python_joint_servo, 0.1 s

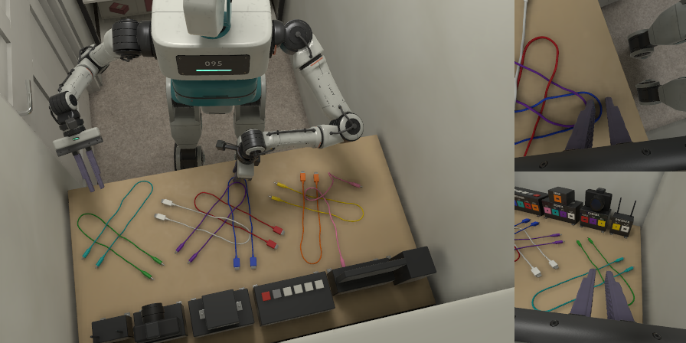R joints -26 31 42 136 70 -66 -21, 418 -364 948, 82 29 -50, 34 -94 0, 18. L joints 61 33 -73 120 71 -92 -11, 351 62 839, -1 -17 -99, -100 5 0, 20. Torso joints 341. Base. Camera 906 24 2255, -37 7 -93, 5 100 5
right.servo_j([-0.457, 0.537, 0.740, 2.366, 1.227, -1.152, -0.360])
right.gripper.move(0.018)
left.servo_j([1.064, 0.576, -1.274, 2.090, 1.241, -1.612, -0.199])
left.gripper.move(0.020)
torso.move(0.341)
base.move(0.000, 0.000, 0.000)

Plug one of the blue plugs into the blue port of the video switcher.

left.servo_j([1.055, 0.579, -1.279, 2.090, 1.227, -1.604, -0.200])
